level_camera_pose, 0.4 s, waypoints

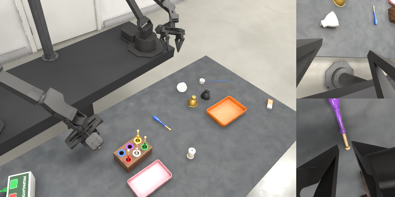R -171 817 544, 26 96 13, 68 -28 67, 20. L 161 687 1019, 8 72 -69, -83 -34 -45, 66. Camera 855, 4 72 70, 100 -6 0
R457704386526596513568472567020 L540672505508572431417466455066

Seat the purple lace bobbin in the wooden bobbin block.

R457706386526596513568473568013
